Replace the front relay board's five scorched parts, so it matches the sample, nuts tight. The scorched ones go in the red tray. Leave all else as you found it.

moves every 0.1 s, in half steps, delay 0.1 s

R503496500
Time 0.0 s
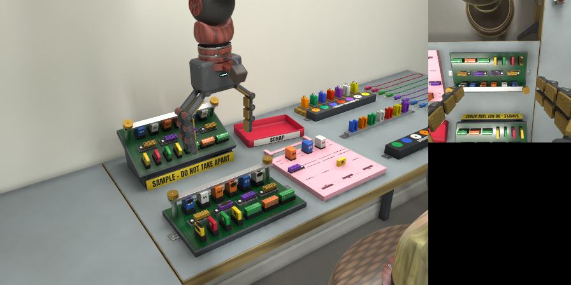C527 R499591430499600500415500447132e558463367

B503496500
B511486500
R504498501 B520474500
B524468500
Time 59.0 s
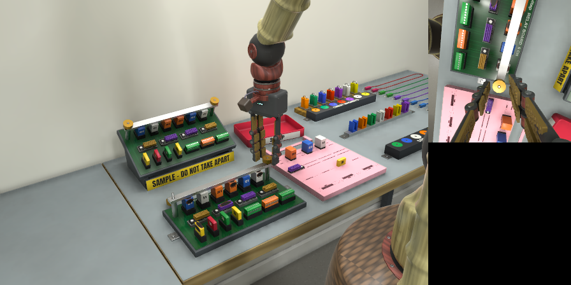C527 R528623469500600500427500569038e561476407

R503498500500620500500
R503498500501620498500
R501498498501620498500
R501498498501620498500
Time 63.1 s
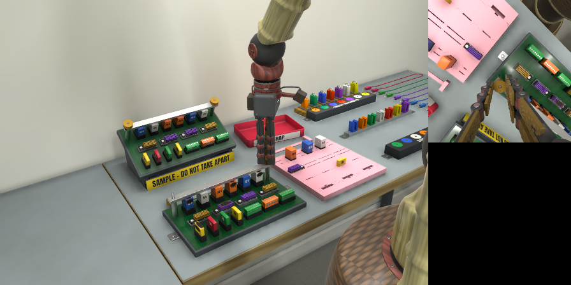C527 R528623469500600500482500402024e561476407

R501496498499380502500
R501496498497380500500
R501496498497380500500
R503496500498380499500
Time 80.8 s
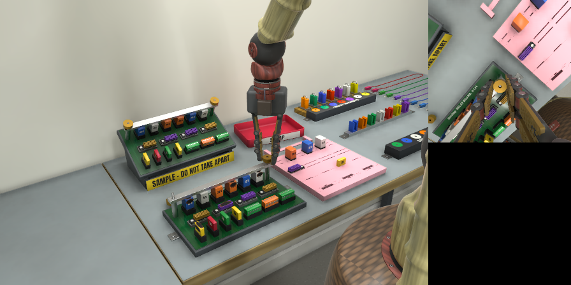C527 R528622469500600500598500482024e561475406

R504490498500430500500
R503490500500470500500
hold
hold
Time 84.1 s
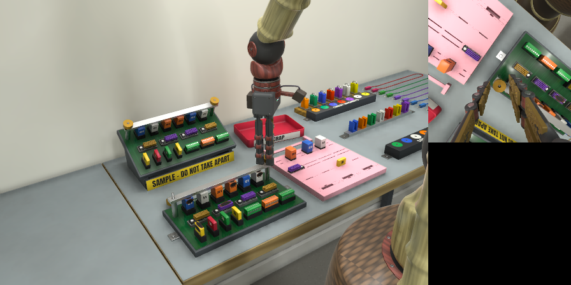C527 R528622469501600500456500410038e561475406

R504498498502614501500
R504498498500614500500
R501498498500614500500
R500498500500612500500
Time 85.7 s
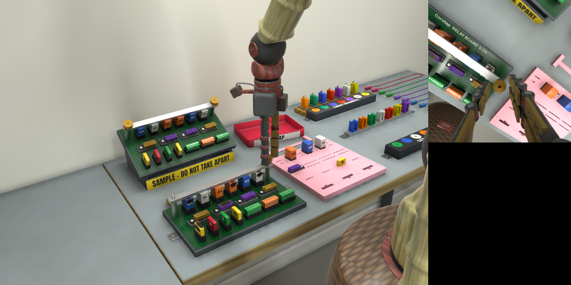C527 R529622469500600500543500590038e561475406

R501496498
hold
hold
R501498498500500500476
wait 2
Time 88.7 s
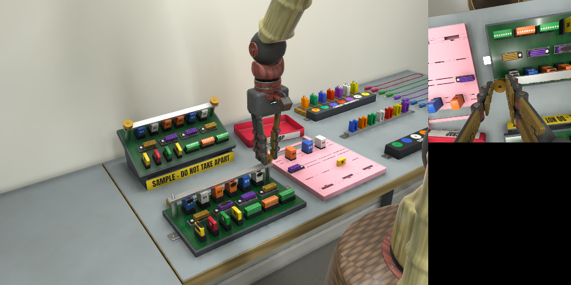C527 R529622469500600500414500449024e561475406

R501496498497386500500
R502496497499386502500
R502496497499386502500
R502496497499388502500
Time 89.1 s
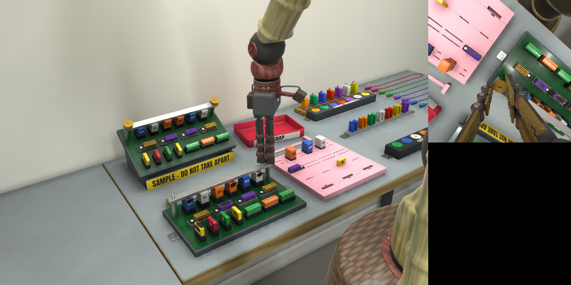C527 R528622469500600500475500403024e561475406

R502496497498388499500
R502494497498386499500
R502494497497386500500
R502492497497386500500
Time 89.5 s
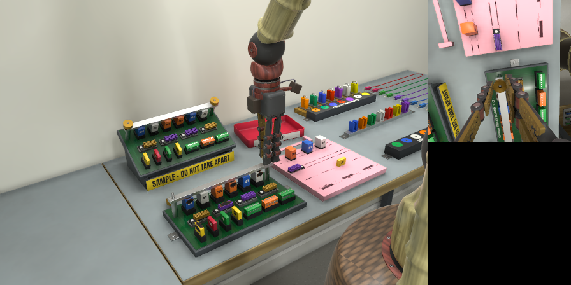C527 R528622469500600501551500414024e561475406

R504492498497386500500
R504492498500386500500
R504490498500388500500
R504490498500398500500
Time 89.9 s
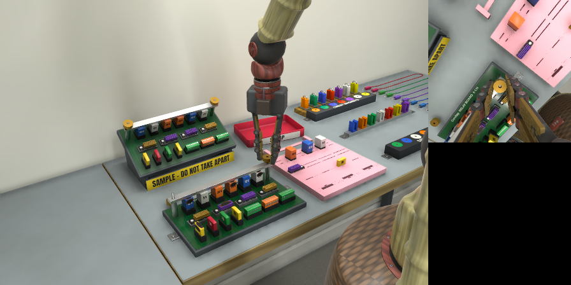C527 R528622469500600500597500475024e561475406

R503492500500434500500
R503498500
hold
hold
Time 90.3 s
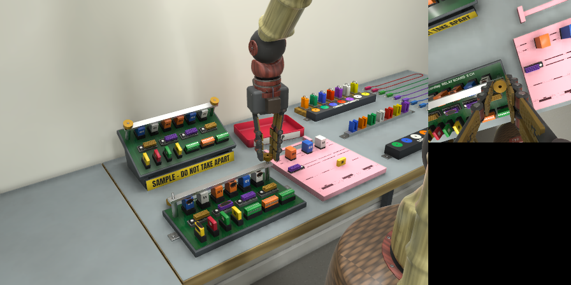C527 R528621469500600501597500524024e561475405

R503494500500500500500
R503484500
R503470500500502500500
R498460503500508500500
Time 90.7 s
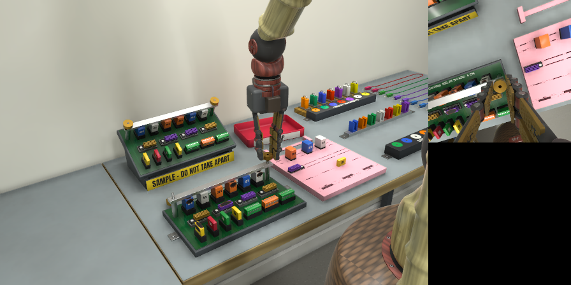C527 R528619469500600500597500523024e561474405

R491458508500522500500
R481476518500552500500
R475496526500582500500
R475512526500600500500
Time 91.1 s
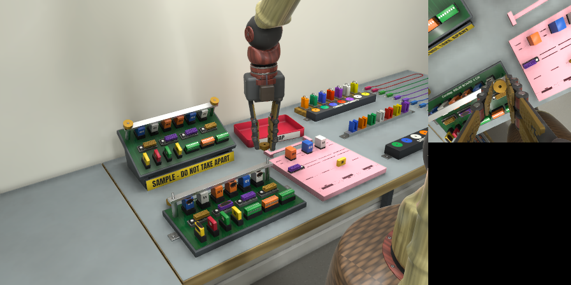C527 R526614472500600500600500499024e562472403

R479516524500606500500
R484520518500608500500
R485520516503608500500
R485524513503606500500
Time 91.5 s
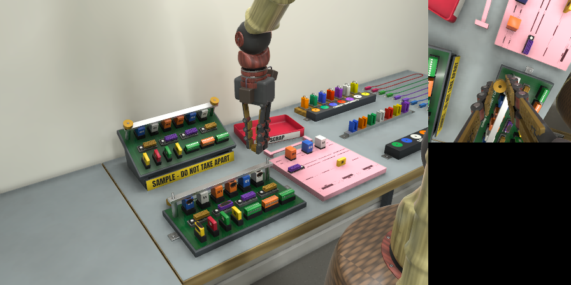C527 R521617476500600499580499440024e558476409

R485524513503606500500
R489528511500606500500
R490528513500608500500
R491528511502608501500
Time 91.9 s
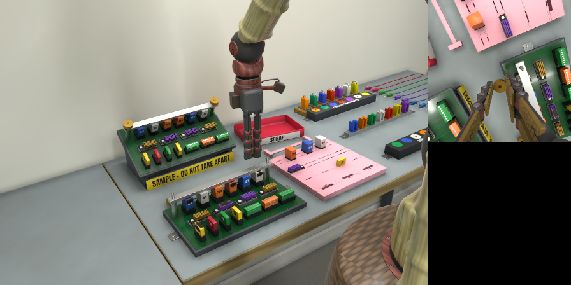C527 R518624479501600500509499400024e555480413

R491528508503608500500
R494530505501606498500
R496534505500602500500
R498544503502586501500
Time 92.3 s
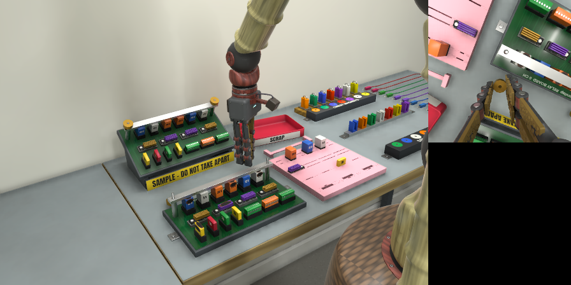C527 R516630481501600499440500420024e552485418

R500548503502564501500
R500538500500536500500
R502522501
R501508498
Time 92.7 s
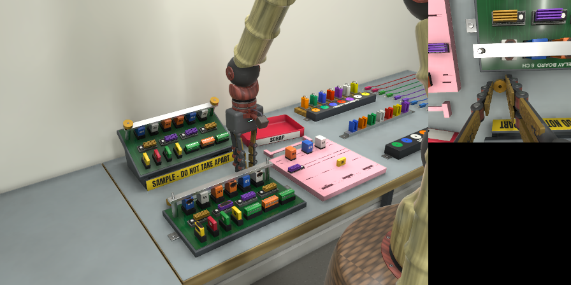C527 R515639482500600499414500449024e549490422

hold
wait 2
R503496500500500500510
R503496500500500500508
hold
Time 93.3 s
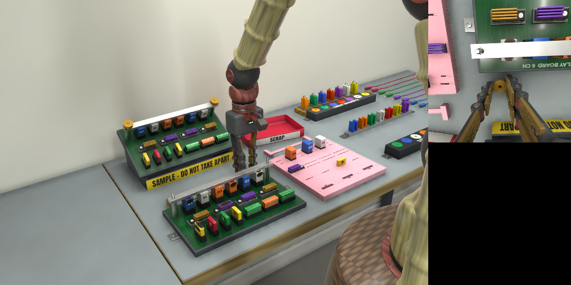C527 R515640482500600499414500449024e549491423

hold
hold
hold
R501494498
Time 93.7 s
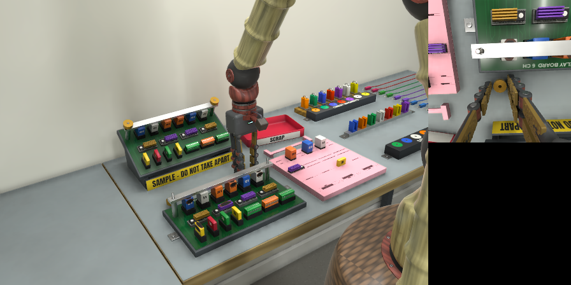C527 R515640482500600499414500449032e549491423

R501476498
R502454497502496501500
R497430490502474501500
R493418477500448500500
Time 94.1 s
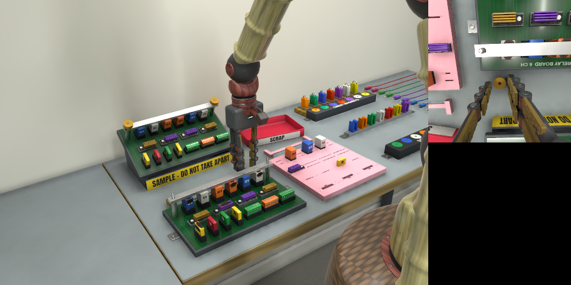C527 R515635482500600500415500447032e550488421

R481422465500424500500
R475438450498410499500
R469454443498404499500
R467464439497402500500
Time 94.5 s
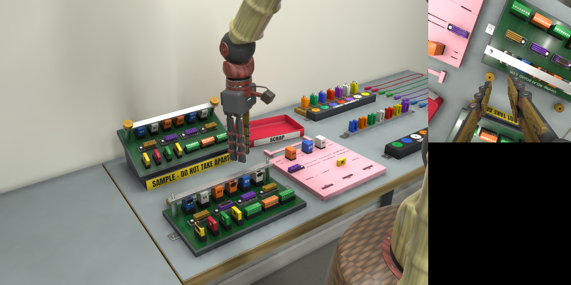C527 R511621474500600500454501411032e552480411

R465476435497402500500
R466486430497404500500
R466500430499410502500
R468510434499420502500
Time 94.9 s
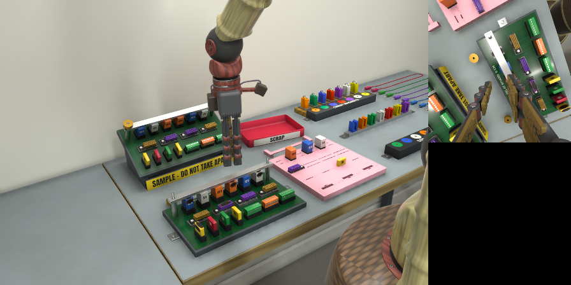C527 R504617460501600500520500402032e551475402

R475526450499446502500
R486534469499472502500
R497532488499490502500
R502522497
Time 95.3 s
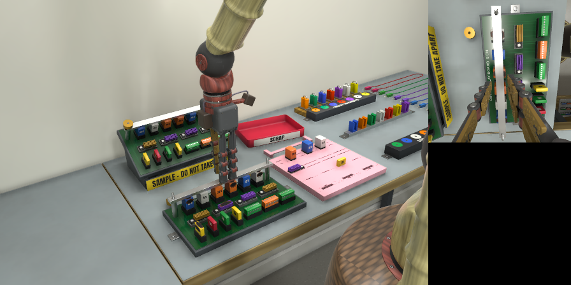C527 R499623452500600500551500414032e548476399

R503510500
hold
hold
hold
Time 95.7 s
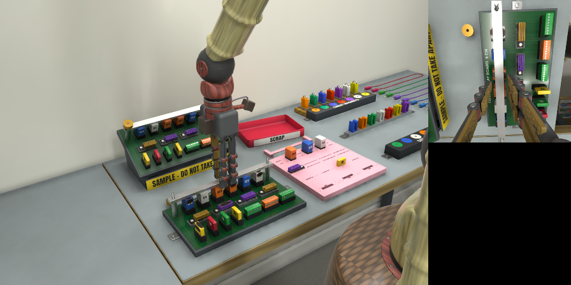C527 R499625452500600500551500414032e547478401

R503498500500500500476
hold
hold
hold
hold
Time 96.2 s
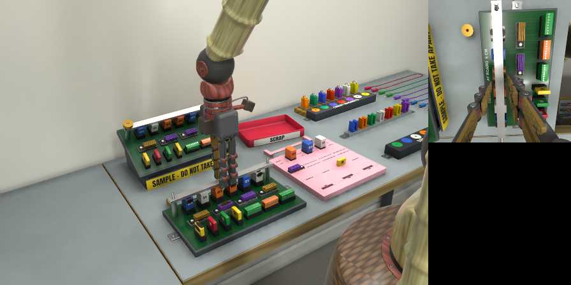C527 R499626452500600500551500414032e546478401

hold
hold
hold
hold
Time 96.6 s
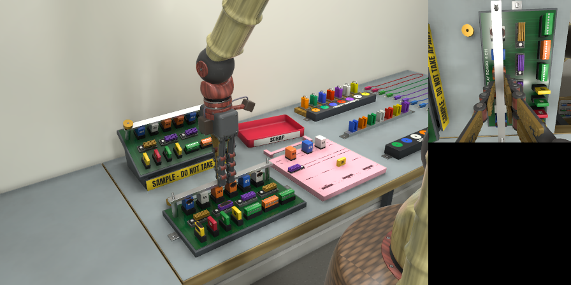C527 R499625452500600500551500414017e546478401

hold
hold
hold
R503490500
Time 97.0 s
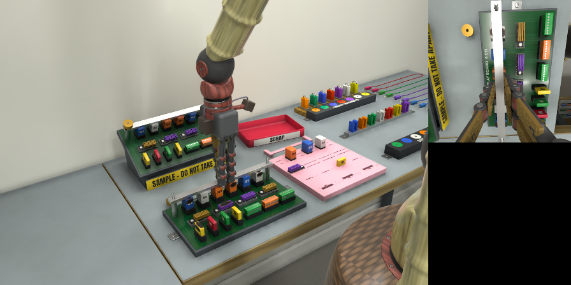C527 R499625452500600500551500414017e546478401

R503476500
R503464500
R503456500
R499460504
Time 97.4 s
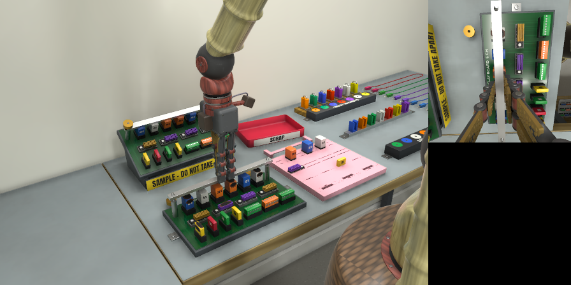C527 R499622452500600500551500414016e548476399

R492468517
R480488538
R469510559
R460534570
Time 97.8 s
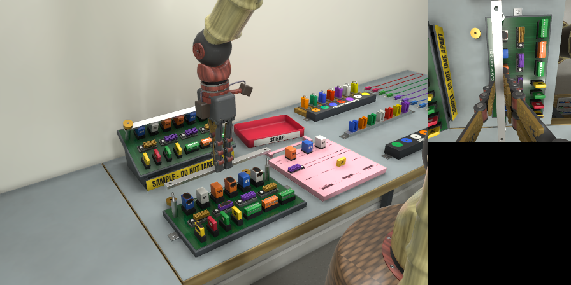C527 R497616455500600500551500414016e548475399

R459552575
R465564564
R475572549
R484570531
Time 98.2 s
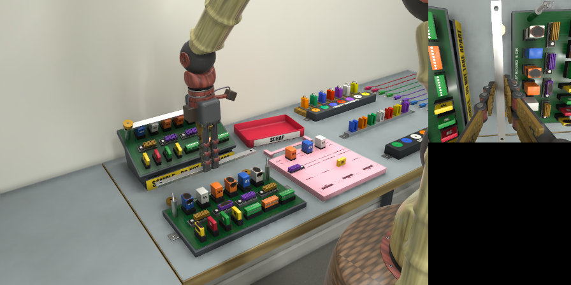C527 R488626469501600499551499414016e539486412

R493560515
R499540504502502501500
R503524500
R503508500
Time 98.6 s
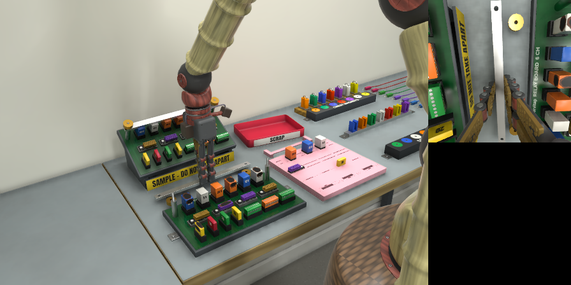C527 R486638474501600499551499414016e534495418

R503502500
hold
hold
R501498498500500500519
hold
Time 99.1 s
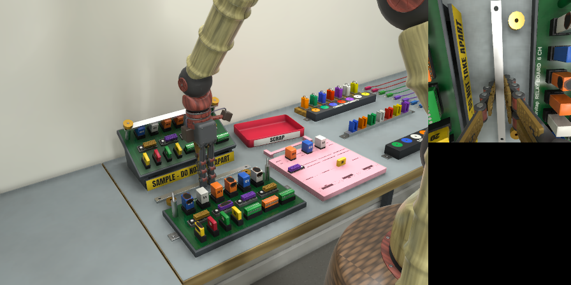C527 R486641474500600500550500414016e533496419

hold
hold
R503496500
hold
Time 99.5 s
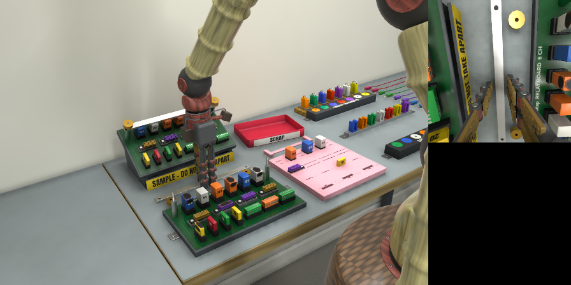C527 R486641474501600500550499414033e533496419

hold
hold
R504484498
R507462498
R522438494
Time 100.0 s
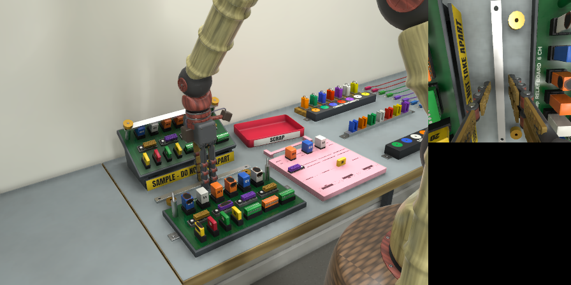C527 R486641474501600500550499414036e534495419

R547424488
R574424479
R592434476
R602452473
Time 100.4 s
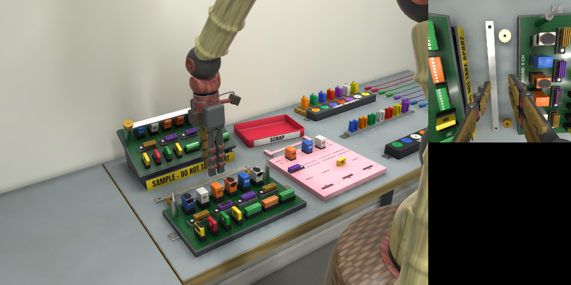C527 R491629472500600500550500414036e542485413

R607466474
R601486475
R584504477
R556524483
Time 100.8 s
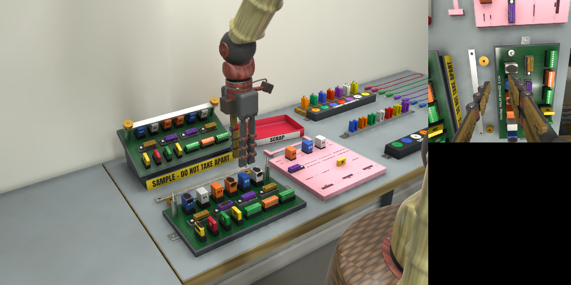C527 R511620467500600500550501414036e555476405

R529542492
R510546497
R503538500
R503518500
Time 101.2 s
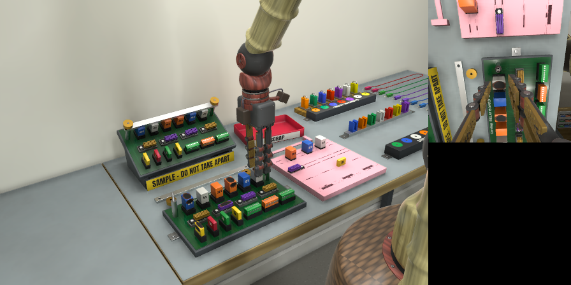C527 R521628465500600500550499414036e556478408

R505506496
hold
hold
hold
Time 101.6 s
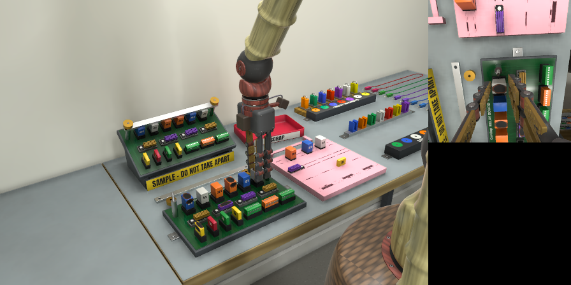C527 R521631465501600500550500414036e555479409

hold
hold
R501498498500500500481
hold
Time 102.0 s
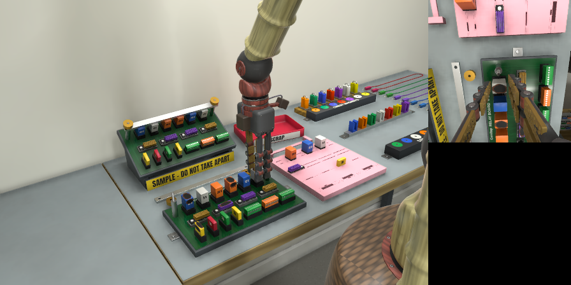C527 R521631465501600500550500414036e555479409

hold
R503496500
hold
hold
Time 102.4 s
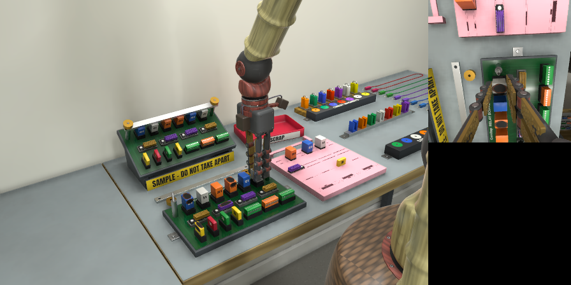C527 R521631465501600500550500414027e555479409

hold
hold
hold
hold
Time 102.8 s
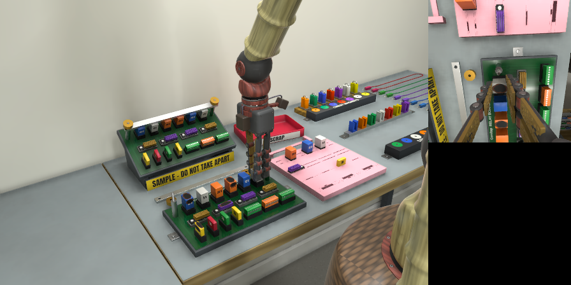C527 R521631465501600500550500414026e555479409

R503492500
R503482500
R503468500
R503450500
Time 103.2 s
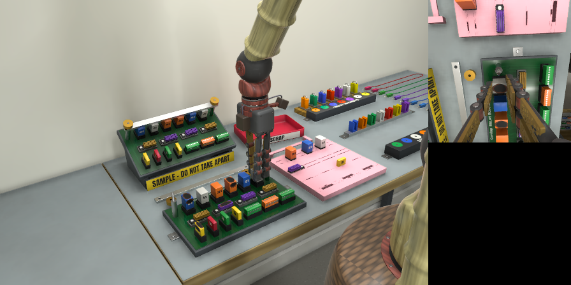C527 R521631465501600500550500414026e555479409

R504424501
R506410502
R510420520
R516432548
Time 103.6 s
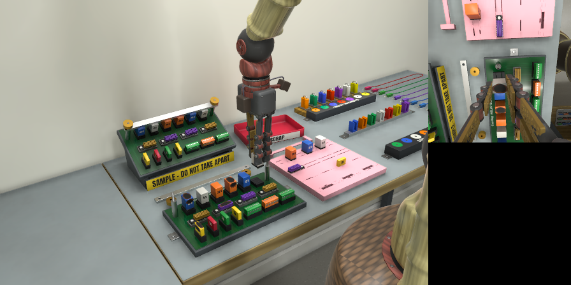C527 R522617465500600500550500414026e559474402

R525448575500504500500
R536464594500506500500
R541476600500506500500
R543484604500508500500
